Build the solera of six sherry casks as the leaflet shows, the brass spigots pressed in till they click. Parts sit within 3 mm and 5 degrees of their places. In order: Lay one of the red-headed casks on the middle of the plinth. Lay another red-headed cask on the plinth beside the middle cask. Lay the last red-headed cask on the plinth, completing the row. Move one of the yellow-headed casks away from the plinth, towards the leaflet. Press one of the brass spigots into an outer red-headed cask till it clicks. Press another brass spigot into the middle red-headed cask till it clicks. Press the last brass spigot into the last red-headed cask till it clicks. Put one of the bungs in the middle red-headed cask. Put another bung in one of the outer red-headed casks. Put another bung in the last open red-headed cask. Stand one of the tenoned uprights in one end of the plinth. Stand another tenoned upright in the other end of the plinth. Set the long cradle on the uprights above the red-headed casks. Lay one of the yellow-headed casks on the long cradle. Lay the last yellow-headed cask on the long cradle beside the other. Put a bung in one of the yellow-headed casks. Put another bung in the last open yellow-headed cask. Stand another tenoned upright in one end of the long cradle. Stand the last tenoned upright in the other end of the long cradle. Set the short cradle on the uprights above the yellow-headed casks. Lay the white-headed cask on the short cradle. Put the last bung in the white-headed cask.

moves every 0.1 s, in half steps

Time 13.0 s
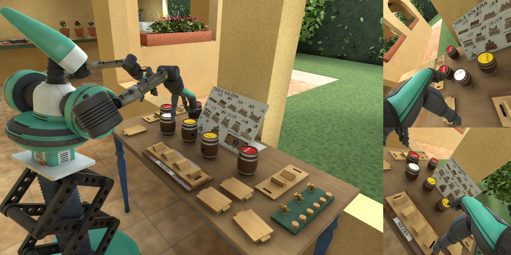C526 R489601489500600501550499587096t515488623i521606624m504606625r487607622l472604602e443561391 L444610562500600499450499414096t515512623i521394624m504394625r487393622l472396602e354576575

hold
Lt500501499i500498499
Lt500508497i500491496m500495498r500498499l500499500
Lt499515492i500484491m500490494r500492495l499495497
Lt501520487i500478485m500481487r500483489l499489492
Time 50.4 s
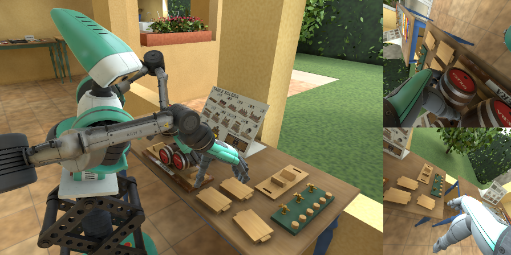C526 R519601382501600500594499535096t515488623i521606624m504606625r487607622l472604602e421561336 L498648482521583551439470574088t515504625i522401625m504401625r487405622l472404607e456562549

L499504498
L499510498
L499514498
L499516498
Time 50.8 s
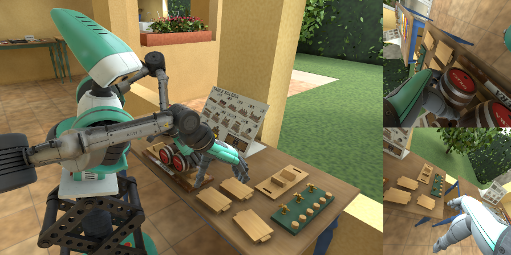C526 R519601382501600500594499535096t515488623i521606624m504606625r487607622l472604602e421561336 L498651481521583551439470573088t515504625i522401625m504401625r487405622l472404607e456563549

L497516500
L497516500
L500514500
L500510500
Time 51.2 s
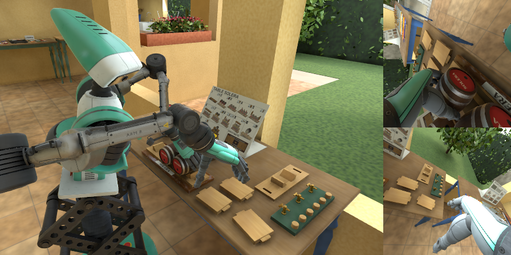C526 R519601382501600500594499535096t515488623i521606624m504606625r487607622l472604602e421561336 L498655482521583551439470573088t515504625i522401625m504401625r487405622l472404607e458566548

L500506500
L499502498
L499500498
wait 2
L500500500t500477502i499513502m500507501r500503500
Lt501500500i501500500m501500500r501500500
Lt500501500i500499500m500499500r500499500l500499500
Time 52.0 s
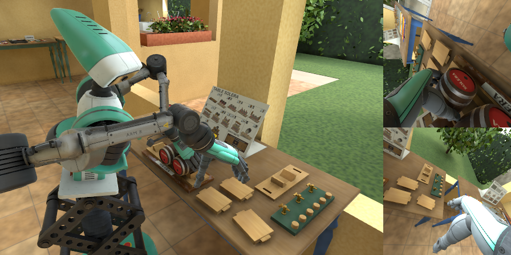C526 R519601382501600500594499535096t515488623i521606624m504606625r487607622l472604602e421561336 L498655481521583551439470574091t515506625i522400625m504401626r487404622l472404607e458567548

Lt500501500i500498500m500498500r500498500l500498499
L497498500m500498500r500498500
Lr500498500
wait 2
L500498500
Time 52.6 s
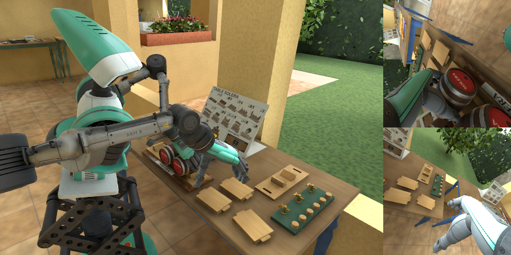C526 R519601382501600500594499535096t515488623i521606624m504606625r487607622l472604602e421561336 L498655481521583551439470573095t515507624i521398625m504399626r487402622l472404607e458566548

L500494497i501501501
L499488493e499488493
L498480488i501502501
L497472484i500502501
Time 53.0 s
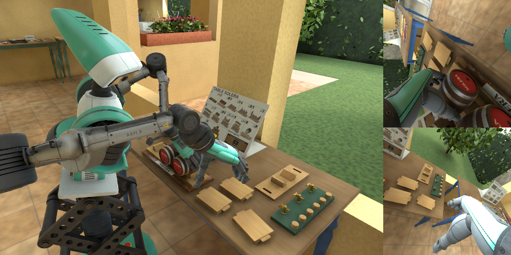C526 R519601382501600500594499535096t515488623i521606624m504606625r487607622l472604602e421561336 L498652480521583551439470573093t515507625i522399626m504399626r487402622l472404607e458565547

L497466481i499500500m500499500r500498500l500496498
L497464479t500501500i499498500r500495500l500494497
L496464480t500502500
L498472486
